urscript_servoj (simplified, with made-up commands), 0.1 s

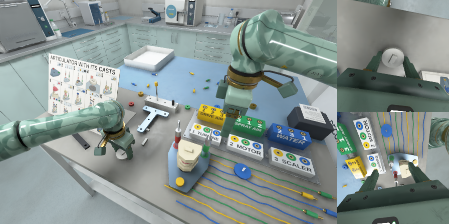R joints 98 40 -77 112 145 -129 -129, 419 -162 229, -1 0 -100, -93 37 1, 82. L joints 73 39 -83 101 104 -104 -115, 455 177 15, 0 0 -100, 49 87 0, 57. Torso joints 371. Base. Head 0 42. Camera 138 0 515, 74 0 -67, 0 -100 0
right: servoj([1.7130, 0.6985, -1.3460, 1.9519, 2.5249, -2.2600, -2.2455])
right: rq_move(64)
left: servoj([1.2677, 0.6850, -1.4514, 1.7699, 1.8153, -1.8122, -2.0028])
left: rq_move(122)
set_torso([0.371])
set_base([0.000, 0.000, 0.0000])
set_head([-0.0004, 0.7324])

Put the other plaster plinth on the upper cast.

right: servoj([1.7109, 0.7084, -1.3430, 1.9483, 2.5260, -2.2648, -2.2561])
left: servoj([1.2777, 0.6859, -1.4520, 1.7770, 1.8271, -1.8205, -1.9937])
left: rq_move(140)
set_head([0.0016, 0.7341])
